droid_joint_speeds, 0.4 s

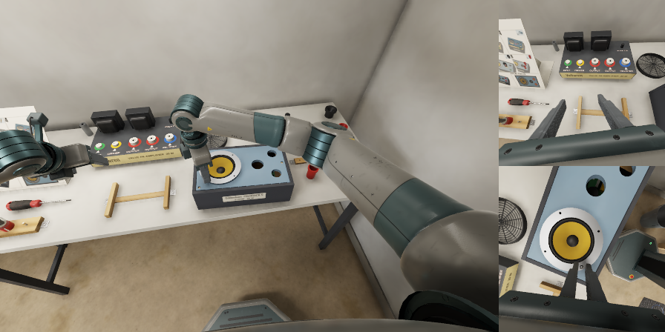R joints 65 3 -76 87 -116 100 152, 565 90 132, 0 0 -100, -96 -27 0, 17. L joints 59 72 -70 127 -137 75 72, 585 425 212, 56 14 -82, 24 -97 0, 78. Torso joints 805. Base. Camera 129 -6 724, 61 -7 -79, -11 -99 0

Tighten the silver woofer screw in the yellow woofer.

[0.04, 0.03, 0.03, 0.05, 0.05, 0.05, -0.03, 0.83, 0.00, 0.00, 0.00, 0.01, 0.00, 0.01, 0.01, 0.39, 0.000, 0.000, 0.000, 0.000]
